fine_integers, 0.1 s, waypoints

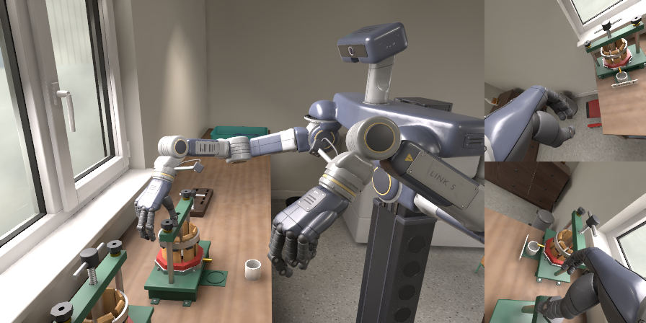R 633 -19 269, -1 -1 -100, 60 80 -1, 67, tips 37 -2 122, 23 81 125, 6 81 126, -10 40 66, -21 39 60. L 393 381 405, 1 0 -100, -98 -17 -1, 16, tips 15 -31 125, 24 -63 125, 6 -63 125, -10 -41 66, -21 -39 60. Base. Camera 577 818 735, -20 -93 -31, -98 21 1
63319,-1935,26860,-9878,-29710,157,6743,3658,-187,12244,2347,8050,12544,576,8060,12554,-985,3987,6587,-2148,3893,5971,39329,38061,40490,-24026,20168,-59,1632,1524,-3127,12483,2388,-6253,12530,605,-6265,12518,-978,-4063,6575,-2109,-3898,5952,0,0,0

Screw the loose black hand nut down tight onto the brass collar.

64164,-3568,26954,-9647,-29862,-106,3971,1776,2687,12249,2358,8086,12594,572,8107,12548,-993,4103,6469,-2145,3891,5961,39561,38077,40392,-24047,20182,-24,1660,1537,-3195,12485,2386,-6259,12529,605,-6417,12521,-982,-4068,6589,-2079,-3893,5945,-4,7,5
